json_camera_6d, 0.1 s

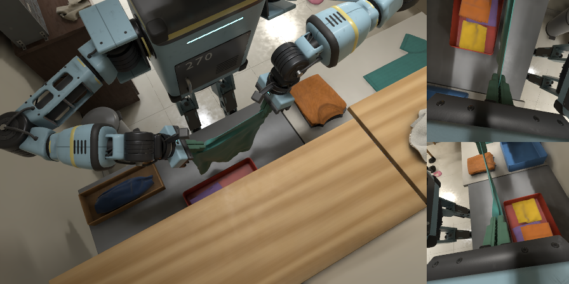R -40 13 789, 67 0 75, 44 81 -39, 2. L 157 -90 817, -14 50 85, -46 -80 40, 2. Base. Camera 1045, -6 -37 -93
{"right": {"position": [-0.040, 0.013, 0.789], "rotation": [0.605, -0.587, -0.538, 0.435, 0.810, -0.394], "gripper": 0.002}, "left": {"position": [0.157, -0.090, 0.817], "rotation": [-0.878, 0.335, -0.342, -0.458, -0.796, 0.396], "gripper": 0.002}, "base": [0.000, 0.000, 0.000]}

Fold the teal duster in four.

{"right": {"position": [-0.041, 0.011, 0.789], "rotation": [0.684, -0.529, -0.502, 0.374, 0.845, -0.382], "gripper": 0.003}, "left": {"position": [0.156, -0.091, 0.818], "rotation": [-0.878, 0.337, -0.340, -0.458, -0.796, 0.396], "gripper": 0.003}, "base": [0.000, 0.000, 0.000]}
